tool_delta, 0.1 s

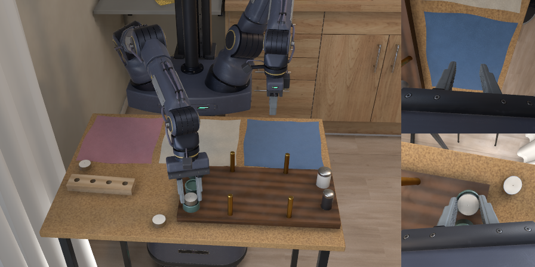R -58 962 961, 4 96 -27, -99 0 -16, 37. L 198 880 1269, 0 100 0, 10 0 100, 41. Base. Camera 1026, -2 61 79, 100 3 0

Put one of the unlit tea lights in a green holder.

R499500503500500500497 L500500500 B500500500
